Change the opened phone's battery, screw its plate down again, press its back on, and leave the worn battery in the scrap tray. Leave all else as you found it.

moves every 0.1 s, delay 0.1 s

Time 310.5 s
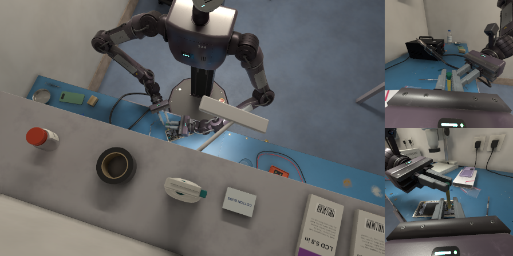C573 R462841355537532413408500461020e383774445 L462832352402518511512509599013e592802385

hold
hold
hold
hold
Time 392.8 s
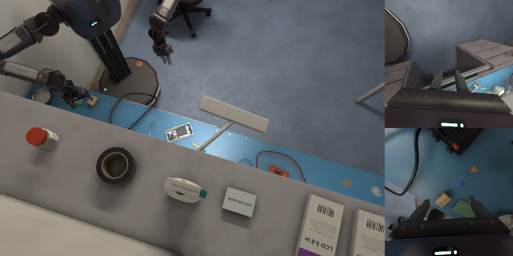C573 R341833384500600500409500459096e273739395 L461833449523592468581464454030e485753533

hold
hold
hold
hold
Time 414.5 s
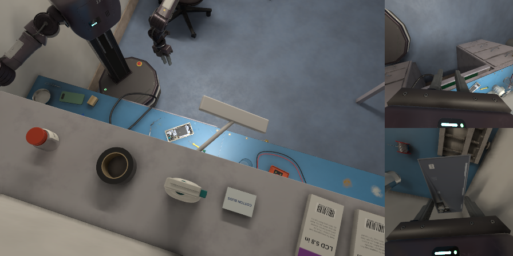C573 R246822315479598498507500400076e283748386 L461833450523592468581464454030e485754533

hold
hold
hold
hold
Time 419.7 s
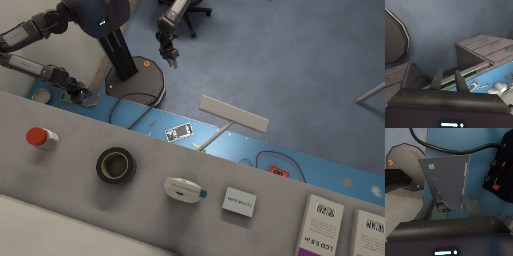C573 R347833391500600500494500400076e281738410 L475833441519592465575464444030e509754521

B527545453
R500499501 B529550449
B531553446
B533555443
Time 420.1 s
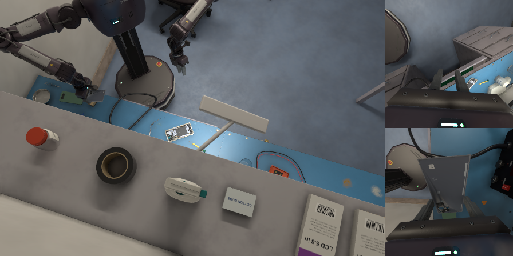C573 R354833397500600500481500402076e294738428 L487833430514592463567464435030e535754501

B535557440
B536559438
B537560437
B537561437
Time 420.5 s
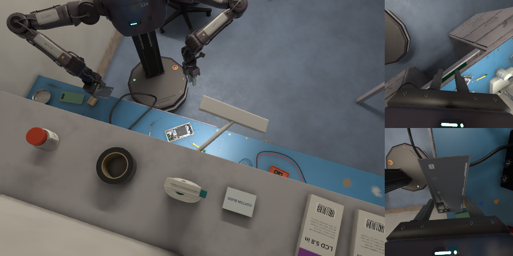C573 R365833405500600500463500407076e312738446 L502833412507592461554464424030e563754473

B537561436
B537561437
B536559439
B535558440
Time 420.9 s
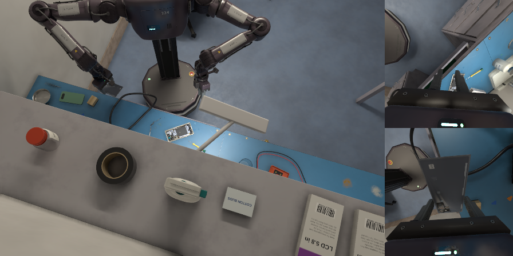C573 R381833410500600500444500417076e334738461 L516833388498592461536464414030e586754438

B534556442
B532553445
B530550448
B527546452
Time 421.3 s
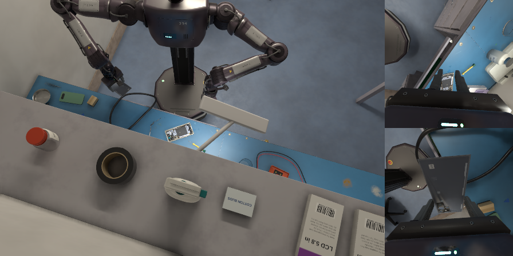C573 R391833412500600500432500427076e356737470 L522833369492592462522464409030e600754405

B525542456
B522538460
B519533466
B516528471
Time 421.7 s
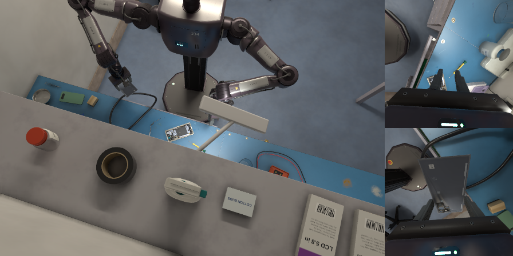C573 R401833413500600500423500437076e372737475 L524833353487592463510464407030e606754379

B513523477
B509517483
B506511489
B503505494
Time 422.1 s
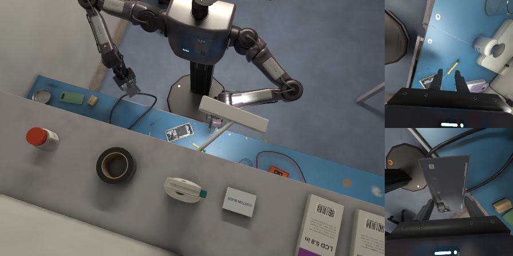C573 R406833412500600500419500442076e379737476 L525833344485592464504464407030e608754368

hold
hold
hold
hold
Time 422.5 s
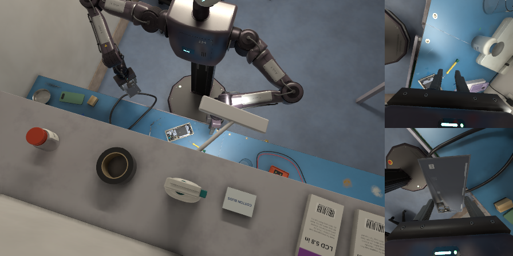C573 R405833413500600500418500442076e380737476 L524833344485592464503464407030e608754367

hold
hold
hold
hold
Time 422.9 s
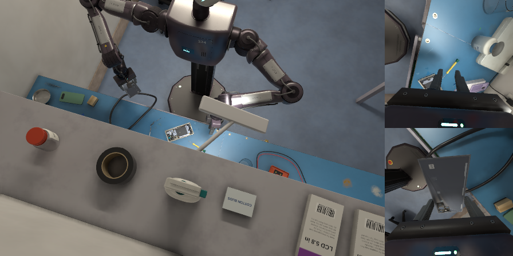C573 R406833412500600500418500442076e380737476 L524833344485592464503464407030e608754367

hold
hold
hold
hold
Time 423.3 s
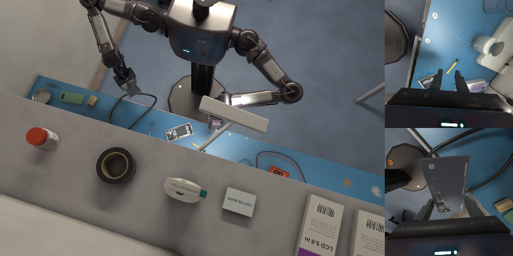C573 R405833412500600500418500442076e380737476 L524833344485592464503464407030e608754367

hold
hold
hold
hold
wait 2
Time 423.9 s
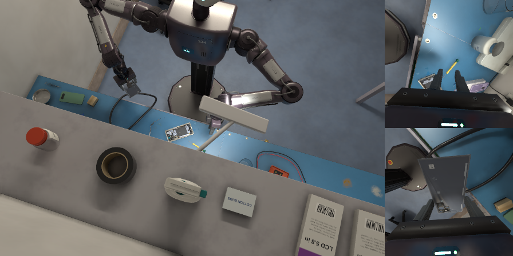C573 R405833412500600500418500442076e380737476 L524833344485592464503464407030e608754367

hold
hold
hold
hold
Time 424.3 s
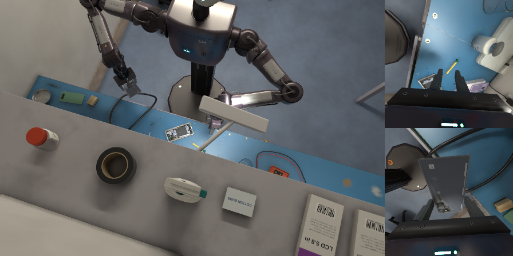C573 R405833412500600500418500442076e380737476 L524833344485592464503464407030e608754367

hold
hold
hold
hold
hold
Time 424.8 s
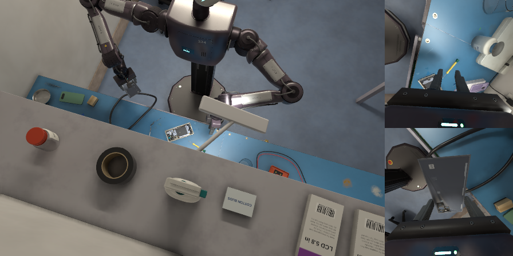C573 R405833412500600500418500442076e380737476 L524833344485592464503464407030e608754367

hold
hold
hold
hold
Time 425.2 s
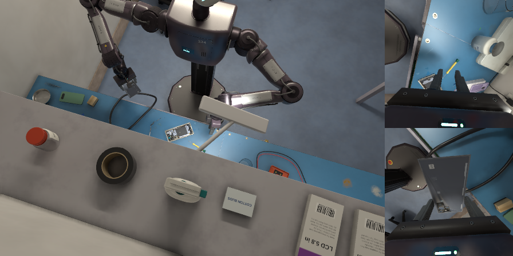C573 R405833412500600500418500442076e380737476 L524833344485592464503464407030e608754367

hold
hold
hold
hold
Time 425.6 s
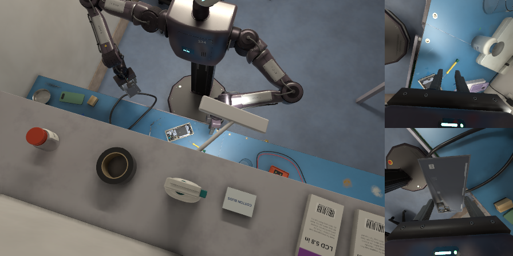C573 R405833412500600500418500442076e380737476 L524833344485592464503464407030e608754367

hold
hold
hold
hold
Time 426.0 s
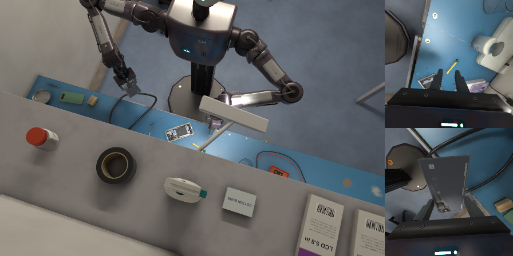C573 R405833412500600500418500442076e380737476 L524833344485592464503464407030e608754367

hold
hold
hold
hold
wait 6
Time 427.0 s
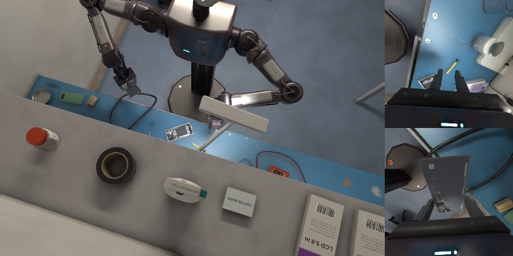C573 R405833412500600500418500442076e380737476 L524833344485592464503464407030e608754367

hold
hold
hold
R506496497498497498500 L498494502502498505540
R512491492495492496500 L495488503505495511540
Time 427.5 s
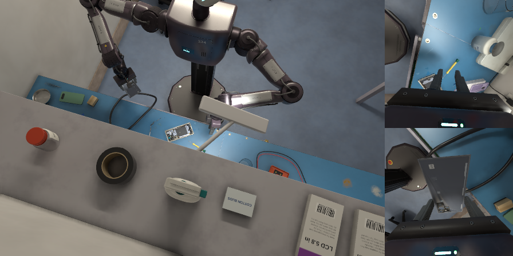C573 R406833412500600500419500442076e380737476 L524833344484592464504464407030e609753368

R519484485491486493500 L491479504509491519540
R526479479487482490500 L488472505513487525540
R531478476484479489500 L486469507517486528540
R533479475483478489500 L484470507520486529540
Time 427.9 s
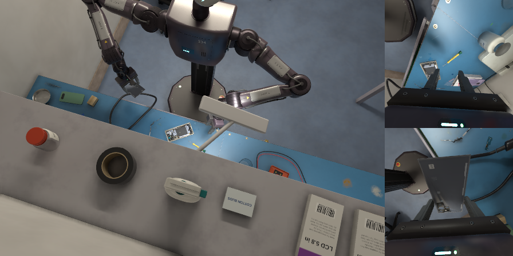C573 R417825403517597484437498422076e382732480 L518822346457587476530489405067e620750380

R532480474481478490500 L483472506522486529529
R532482474480479490500 L484474506524487528500
R532483474479479492500 L485478507526490526500
R532484474477480493500 L485481507528492525500
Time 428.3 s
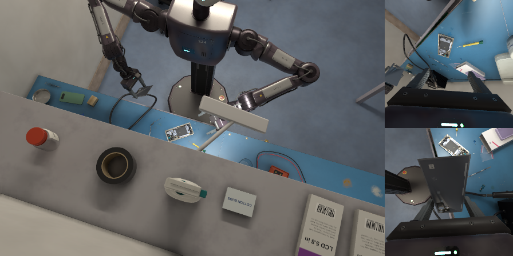C573 R429818393536587468461483410076e383730482 L512811348430570491543532416096e627748390

R532486475476482494500 L485485507530493524500
R531488475475483495500 L486488507532495522500
R531489475475484495500 L487491508532498520500
R530490476474485496500 L488494508533500519500
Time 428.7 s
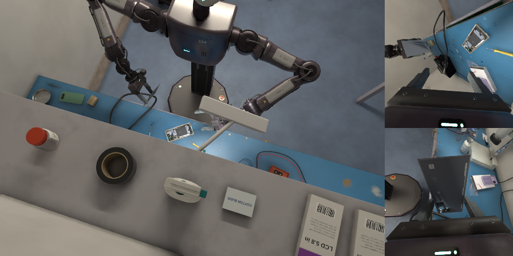C573 R444812382555569452484452414076e381734479 L506805351409541510530579446096e626751389

R530491476472486497500 L488497508533502518500e488517484
R530492476472488498500 L487499508531504516500
R531492476471490499500 L485499508524504512500
R530493477471491499500 L482500508516503508500
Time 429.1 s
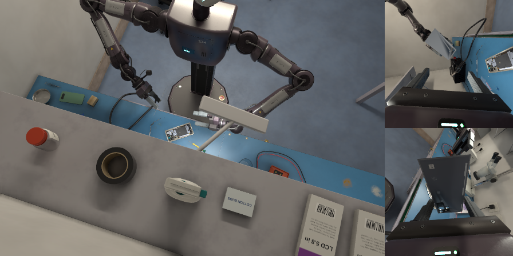C573 R457808370568543441497421439076e378746472 L500805354404508525506599489096e620760382

R529494478470493499500 L479499508508501504500
R529494478470495500500 L479499508503500501500
R528494479473496500500 L484499506
R526495480476498500500 L489499504
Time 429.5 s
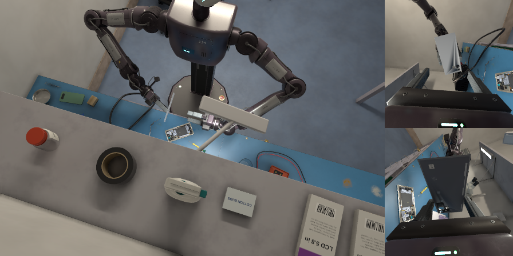C573 R471805359576511435500401483076e380765461 L490804357404500528500600501096e616765378

R523497483484499500500e509529477
R519498486491499500500 L499499502
R513498491
R508499496
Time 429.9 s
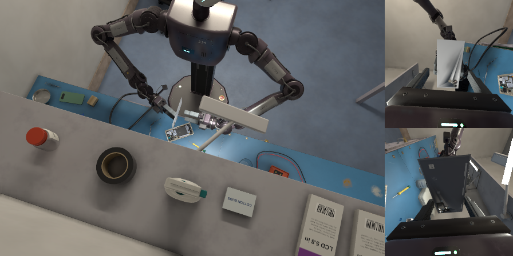C573 R480805352577500436500400500076e384775453 L489804357404500527500600500096e615765378

R503499499
hold
hold
hold
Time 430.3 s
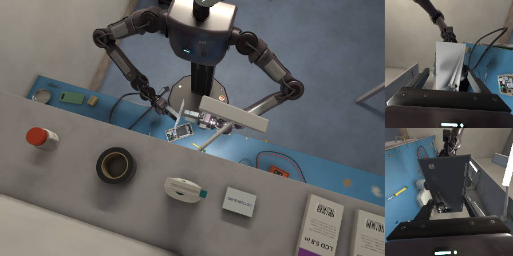C573 R481804352577500436500400500076e384775453 L489804357404500527500600500096e615765378

hold
hold
hold
hold
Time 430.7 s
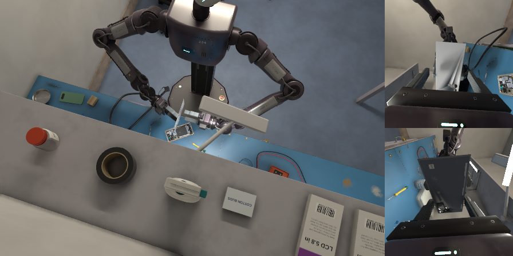C573 R481804352577500436500400500076e384775453 L489804357404500527500600500096e615765378

hold
R499500501
hold
hold
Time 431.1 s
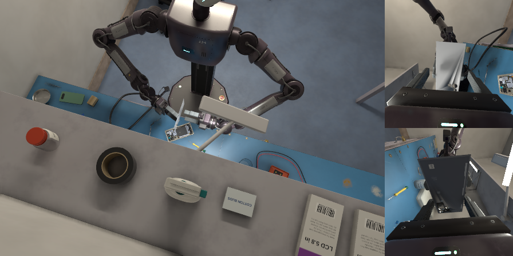C573 R480805352577500436500400500076e384775453 L489804357404500527500600500096e615765378

hold
hold
hold
L495500503
L491500504501500500500
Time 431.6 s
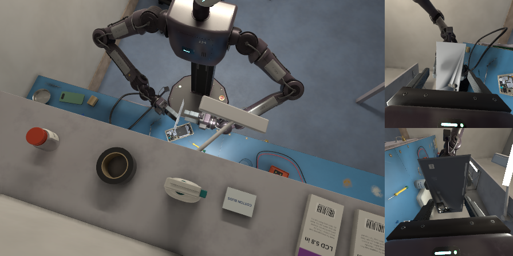C573 R480805352577500436500400500076e384775453 L488804357404500527500600500096e615766378

L489500505
L488499505501500500500
L489499505
L493500504
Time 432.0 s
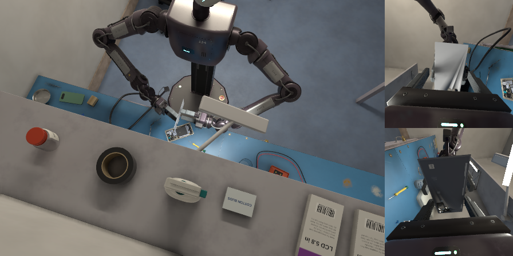C573 R480805352577500436500400500076e384775453 L482805359404500528500600502096e612768376

L495500503
L497499502
L499499501
hold
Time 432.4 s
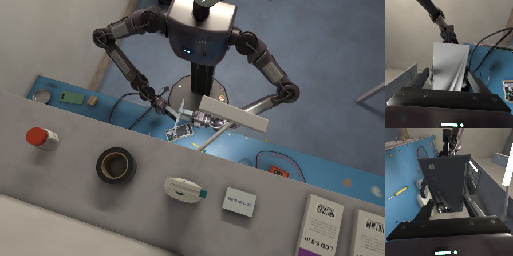C573 R480805352577500436500400500076e384775453 L481805359404500528500600502096e611769375

hold
L500499501500500500497
hold
hold
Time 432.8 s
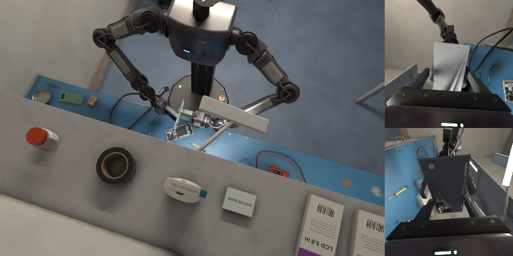C573 R480805352577500436500400500076e384775453 L481804359404500528500600502093e611769375

L500500501500500500497
hold
L501500501500500500497
hold
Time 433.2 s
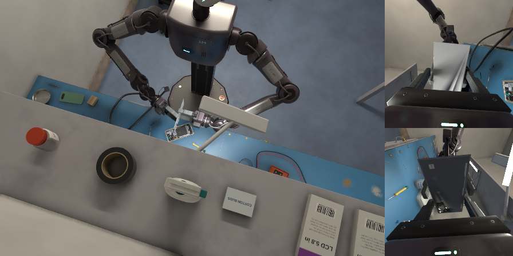C573 R480805352577500436500400500076e384775453 L481805359404500528500600502087e611769375

L500499501500500500497
L500499501
L500499501500500500497
hold
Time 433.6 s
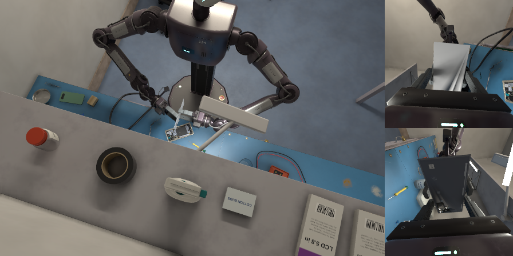C573 R480805352577500436500400500076e384775453 L481805359404500528500600502081e611769375

L501499501500500500497
hold
L500500501500500500497
hold
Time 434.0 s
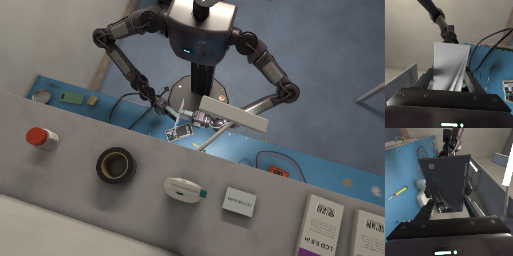C573 R480805352577500436500400500076e384775453 L481805359404500528500600502076e611769375

L500499501500500500497
hold
hold
hold
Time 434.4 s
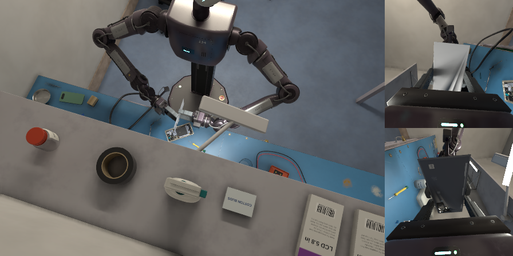C573 R480805352577500436500400500076e384775453 L481805359404500528500600502075e611769375

hold
hold
hold
hold
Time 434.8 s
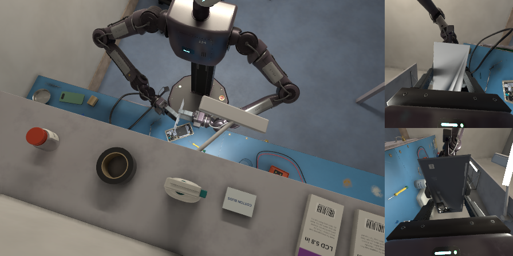C573 R480805352577500436500400500076e384775453 L481805359404500528500600502075e611769375

hold
hold
hold
hold
